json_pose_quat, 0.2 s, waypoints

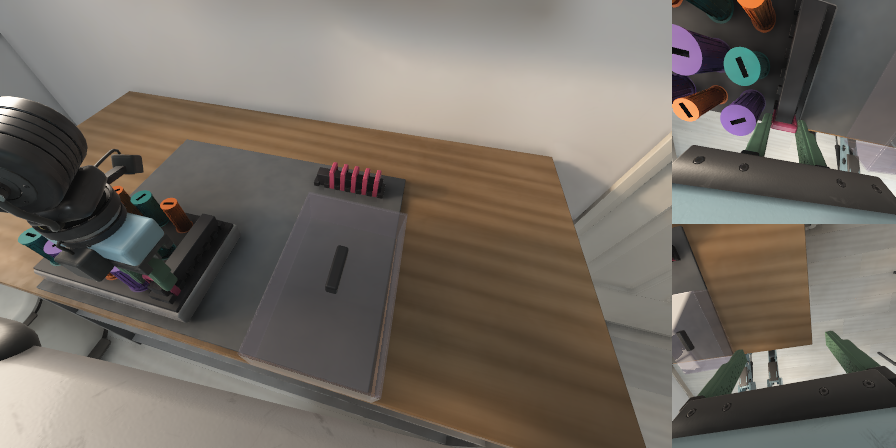R 411 -282 1083, 0 0 -100, 0 -100 0, 110. L 336 301 875, -1 0 -100, -7 -100 0, 33. Base. Head 11 52. Camera 212 15 1225, 60 12 -79, 20 -98 0
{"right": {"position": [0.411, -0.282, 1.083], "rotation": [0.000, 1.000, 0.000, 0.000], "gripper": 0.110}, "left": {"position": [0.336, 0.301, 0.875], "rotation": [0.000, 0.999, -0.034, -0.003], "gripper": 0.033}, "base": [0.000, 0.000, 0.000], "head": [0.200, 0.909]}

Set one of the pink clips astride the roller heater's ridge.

{"left": {"position": [0.336, 0.301, 0.877], "rotation": [-0.004, 0.999, -0.034, -0.004], "gripper": 0.037}, "head": [0.186, 0.906]}
